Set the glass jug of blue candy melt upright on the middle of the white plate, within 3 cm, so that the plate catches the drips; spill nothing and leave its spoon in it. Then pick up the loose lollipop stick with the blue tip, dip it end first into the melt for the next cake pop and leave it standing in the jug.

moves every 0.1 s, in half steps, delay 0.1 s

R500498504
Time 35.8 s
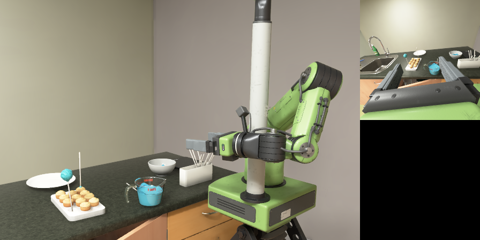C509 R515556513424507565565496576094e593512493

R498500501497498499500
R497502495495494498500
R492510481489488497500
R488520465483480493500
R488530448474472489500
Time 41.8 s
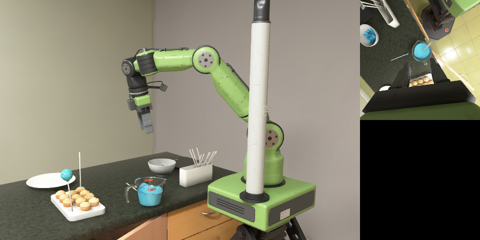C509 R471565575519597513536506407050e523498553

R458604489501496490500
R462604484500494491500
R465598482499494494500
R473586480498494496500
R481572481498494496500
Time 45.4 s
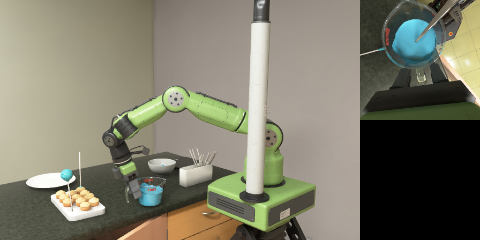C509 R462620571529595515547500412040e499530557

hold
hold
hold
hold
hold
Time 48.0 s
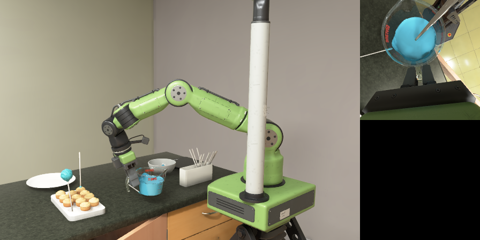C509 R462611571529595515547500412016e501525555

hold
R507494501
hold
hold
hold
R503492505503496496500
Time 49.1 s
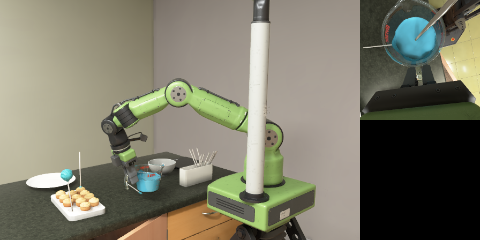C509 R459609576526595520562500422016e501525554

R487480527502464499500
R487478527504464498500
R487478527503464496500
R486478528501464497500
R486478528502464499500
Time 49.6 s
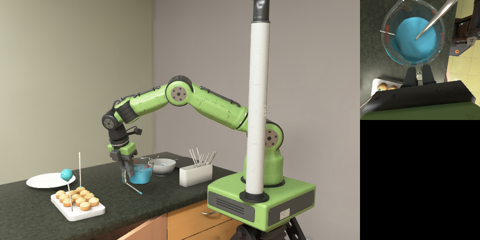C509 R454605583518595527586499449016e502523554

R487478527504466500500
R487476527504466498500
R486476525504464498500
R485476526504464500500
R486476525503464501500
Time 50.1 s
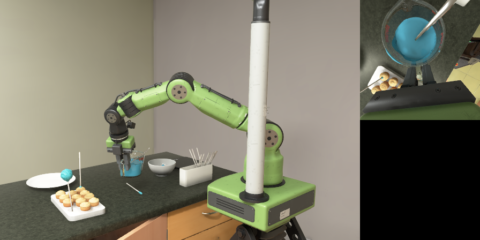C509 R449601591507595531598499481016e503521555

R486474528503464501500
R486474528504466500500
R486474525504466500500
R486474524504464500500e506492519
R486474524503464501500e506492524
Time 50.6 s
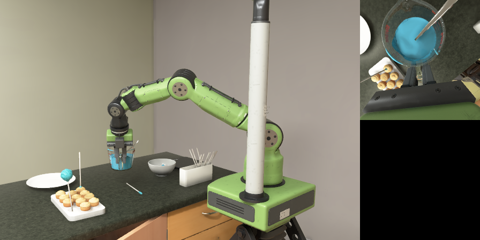C509 R444596598496595532599499516016e505519558

R486474524503464501500e504496516
R485474526503464501500e503498514
R484472525503464501500e504498516
R486472524504466503500e503498519
R486472525504466503500e504502520
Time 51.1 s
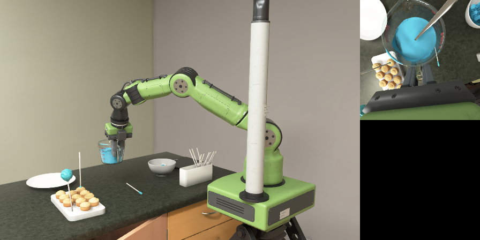C509 R439591605486595527587499550016e506517565

R486470525504464503500e503504526
R484470525504464503500e502506529
R485470522504466503500e500508530
R486472521504470503500e498512530
R491478516504478503500e499510523
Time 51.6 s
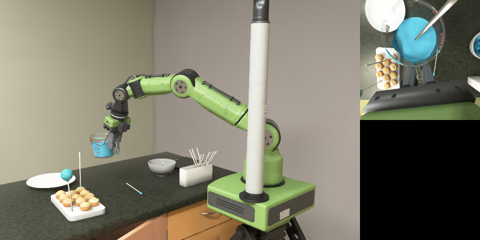C509 R434586612477595521565499576016e507518574

R497482511502486504500e501508518
R500486504502494504500e500504509
hold
hold
R502492499503500505500
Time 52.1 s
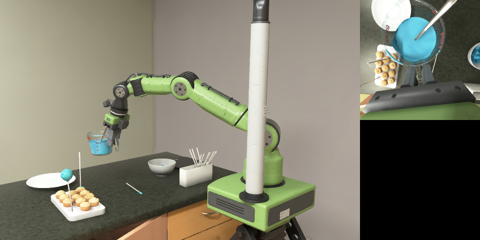C509 R433584614476595519558499582016e507521578

hold
R504490500503500505500
hold
hold
R500490500501500506500
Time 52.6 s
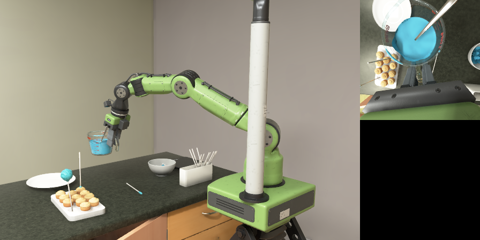C509 R433584614475595519558499582016e508519577

hold
R503494501502500504500
R504506500e495522503
R504520500e496538505
R504536500e499546503
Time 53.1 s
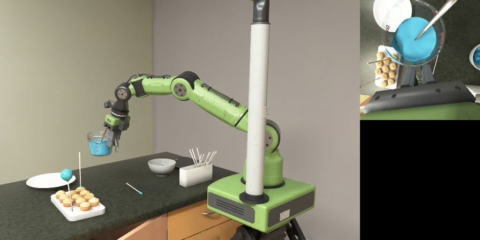C509 R433586614474595519557500582016e508521578

R502540499e501546502
R503546501e500546500
R503542501e500544500
R504538500e501542502
R504534500e501540502
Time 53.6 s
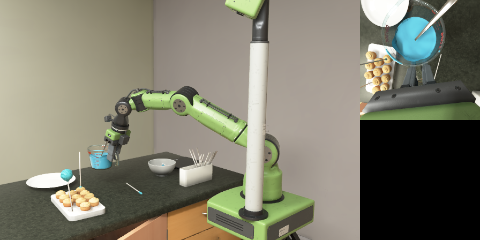C509 R433600614474595518557500582016e507534578

R502532499e501540502
R502532499e501542502
R503534501e501542502
R502530499e501540502
R503518501e504536503
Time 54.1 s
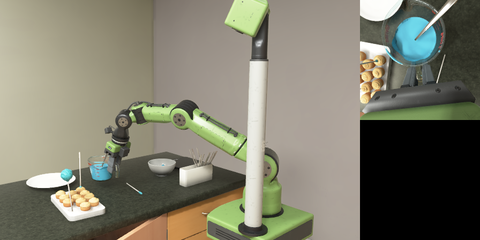C509 R433613614474595518557500582016e507547578

R503502501e502518504
Re498504501
Re499494498
Re500496500
R502496499e499498498
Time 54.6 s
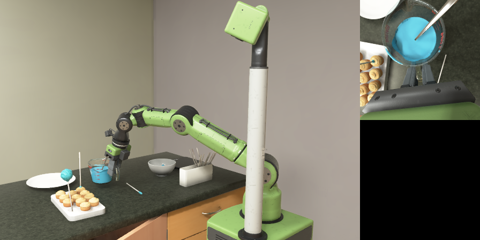C509 R433615614474595518557500582016e507552578

hold
hold
R503498501
R503506501
R502512499
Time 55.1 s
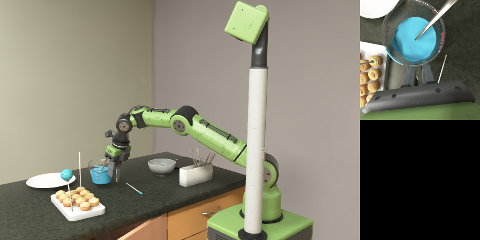C509 R433616614474595519558500582016e507552578

R502514499
R502510499
R501508502500500500524
R500502500
hold
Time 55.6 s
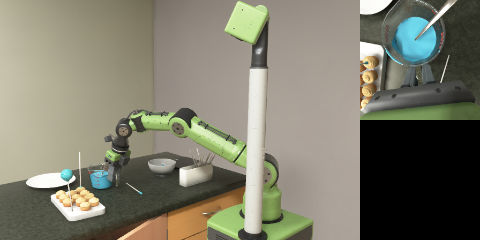C509 R433620614474595518558500582016e506554578

hold
hold
hold
hold
hold
hold
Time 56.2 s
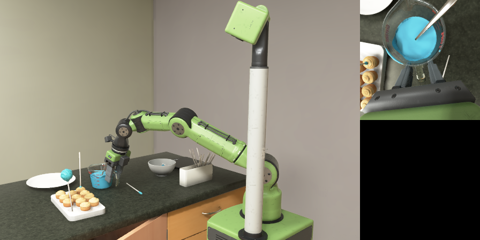C509 R433621614474595519558500582040e506554577

hold
hold
R502498499
hold
hold
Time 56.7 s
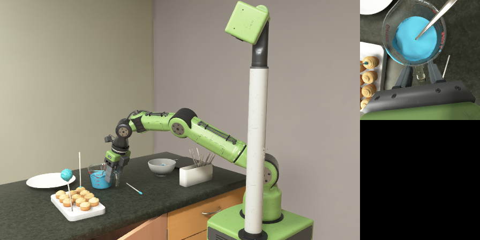C509 R433621614474595519558500582040e506554577

hold
R504500498504500507500
R505500497509500513500
R504500495516500521500
R504500498520500528500
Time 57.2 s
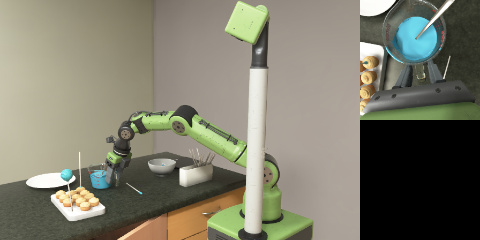C509 R433621613467592523557500582040e506551573

R504500500522500532500
R504502503522500532500
R500504504522500532500
R499502503522500532500
R498502501521500530500
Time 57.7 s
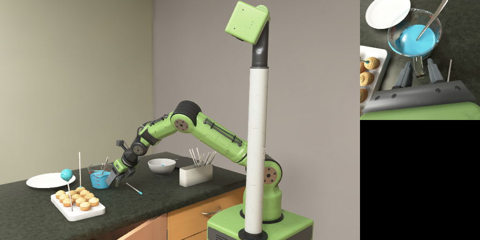C509 R433623614443572540557500582040e507545556

R498502501522500532500
R497502504522500532500
R496500505521500530500
R494500506518500524500
R494500506511500517500
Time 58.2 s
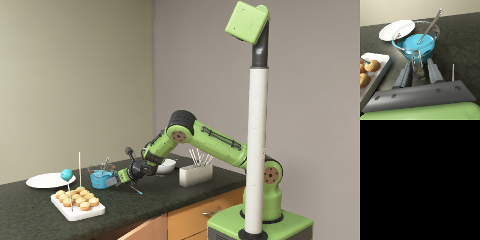C509 R431624615427545551557500582040e504552547

R496498502505500509500
R500496500502500504500
hold
hold
R503498501500500500460
hold
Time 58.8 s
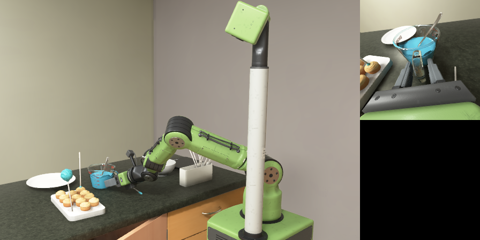C509 R430624615424539553557500582040e502557545

hold
hold
hold
hold
hold
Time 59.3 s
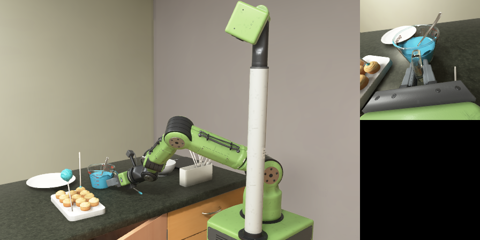C509 R430624615424539553557500582016e502557545

hold
hold
hold
R502490499
R504482498
R503466501
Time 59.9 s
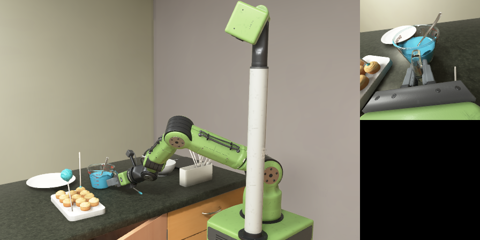C509 R430624615425540553557500582016e502556545

R504454503
R504456503
R503470501
hold
hold
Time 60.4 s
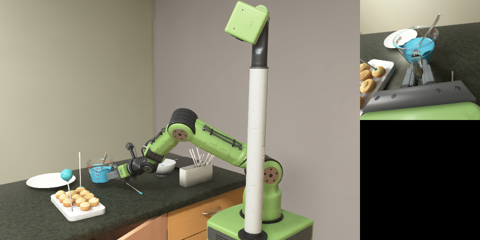C509 R430617615425541552557500582016e505550545

R504492498
hold
R502490499
R496490502503498505500
R488490504503496505500
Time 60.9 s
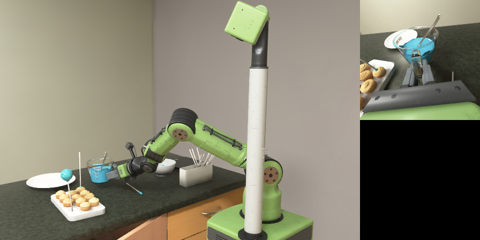C509 R430617615425540552557500582016e505550545

R474488507503492505500
R460486510504486507500
R443486513504482507500
R432482514504480507500
R427480512505478509500
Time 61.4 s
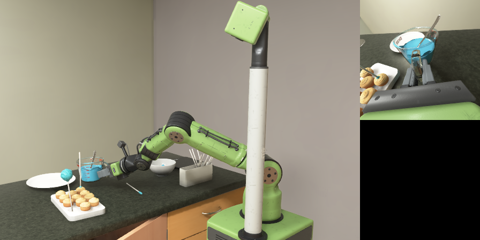C509 R418616618418539543546500589016e502554552

R423482512504478512500
R424490511503482510500
R430494508504486507500
R439494505504488507500
R453492505502492508500
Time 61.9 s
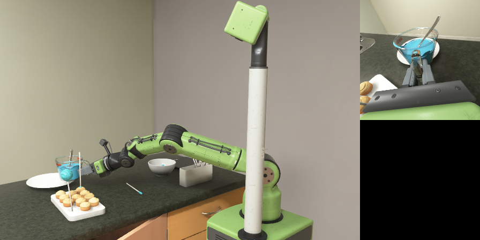C509 R397615621411536529530499595016e498567567

R463492507502496508500
R470492507
R478492505
R487490505
hold
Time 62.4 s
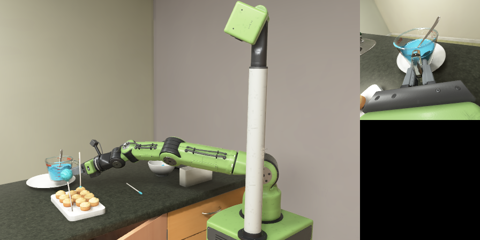C509 R387616623410535526528499596016e497581579

hold
R504490498500500504500
hold
hold
hold
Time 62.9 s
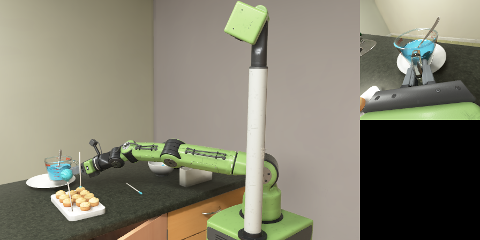C509 R387616623410535526528500596016e498583581

hold
R504490500
hold
R503488501501500506500
hold
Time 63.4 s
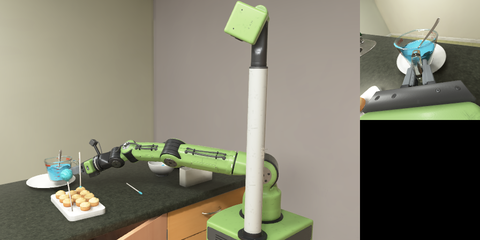C509 R387616624410534526528500596016e498583581

hold
hold
R504498498501500506500
R504506498503500510500
R504512500504500512500
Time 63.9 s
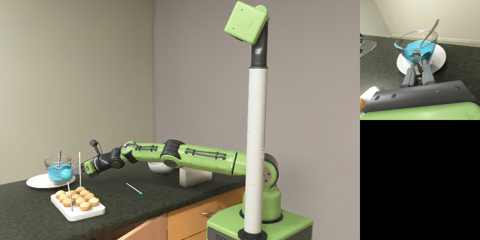C509 R387616624409533526528500596016e498583581

R504514500503500510500
R503512501502500508500
R504506498
R508500498
R513500495
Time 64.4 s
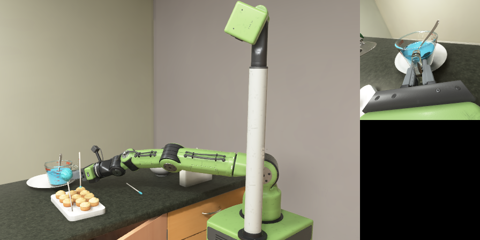C509 R386620624408527526528500596016e497587579

R519496494
R526496493
R527494492
R527494492
R527496490
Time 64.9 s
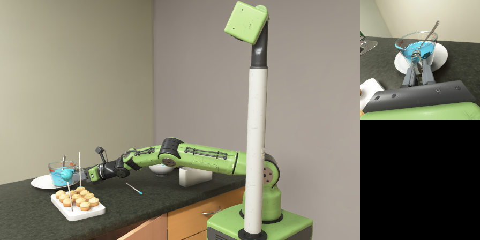C509 R392621622407527526527500596016e496580573

R525496491
R521496493
R514496497
R509496500
hold
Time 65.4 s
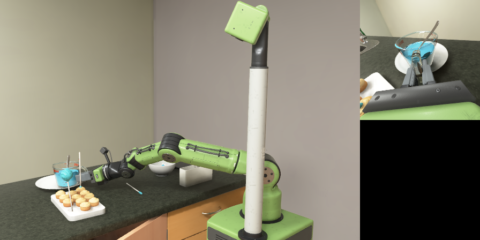C509 R396621620407527527528500596016e496575569

R504496500
hold
hold
R502490499
R496484502
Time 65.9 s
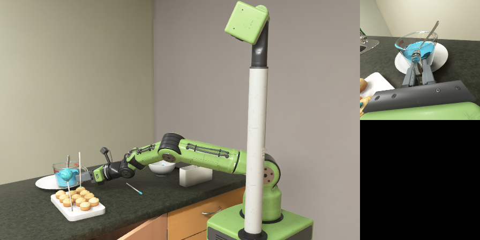C509 R396621620407527526527500596016e496575569

R487482505
R481486506
R482492505
R488498504
R494502501
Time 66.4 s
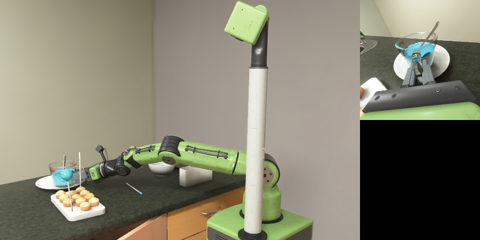C509 R391620622408528527528500596016e496578572

R498508501500500500520
hold
hold
R504502500
hold
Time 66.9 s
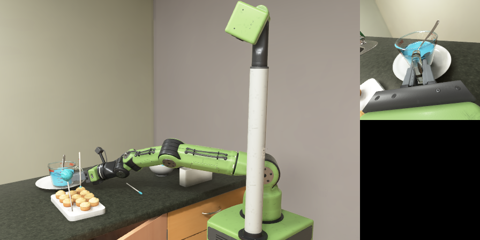C509 R391621622407527527528500596024e496581573

hold
hold
hold
R512492498
R524488494
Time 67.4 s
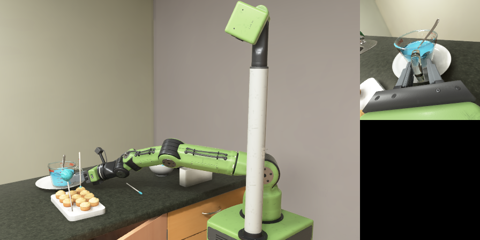C509 R391622622408528526528500596036e496581573

R543478488
R561472483
R570468483498502496500
R568472486493506492500
R553480494487510484500
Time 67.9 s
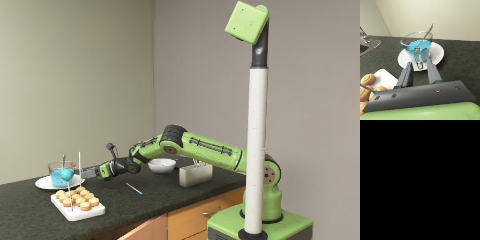C509 R405616618408529527529501596036e497567564

R539488501482514476500
R530494504480518472500
R526496506480518472500
R525494505481518474500
R526494506481518474500
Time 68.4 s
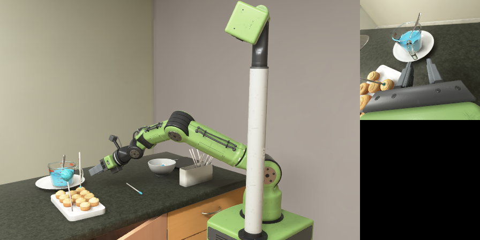C509 R414614619422554533544508590036e502555561

R528496505481516474500
R531496506480516475500
R534498509480518475500
R535500511480518472500
R538504511480518472500
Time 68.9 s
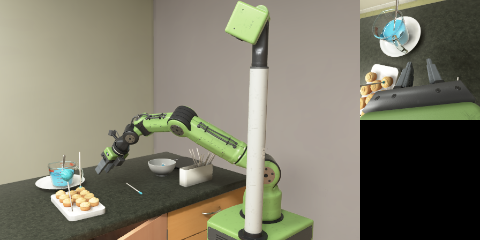C509 R421614621444576532560512579036e505551566

R543506513481518474500
R547506516480516475500
R550508516480516475500
R553512519481518474500
R558514519481518474500
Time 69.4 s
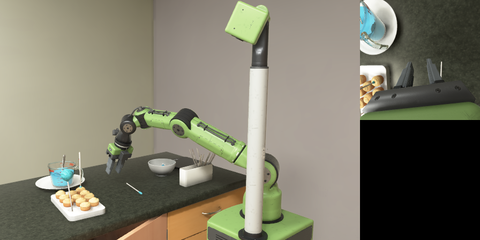C509 R433616625470592523575508566036e507555582

R562514521481516474500
R560514522482516476500
R548512517485512481500
R534510509489508488500
R520504503494504494500
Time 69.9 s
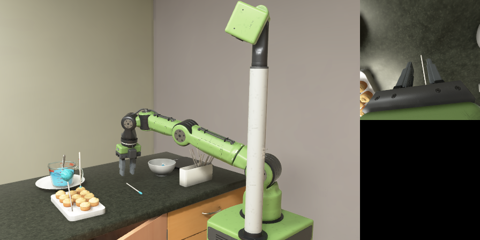C509 R446620630492599510584501554036e508567596

hold
hold
hold
hold
hold
R504500498
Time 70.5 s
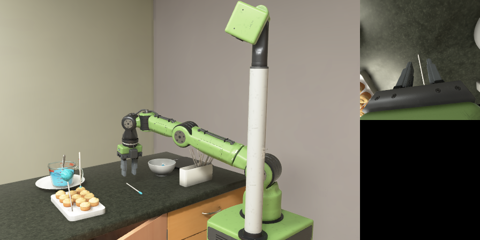C509 R447620630494599509585501553036e508568597

hold
hold
hold
R504506498
R502514499
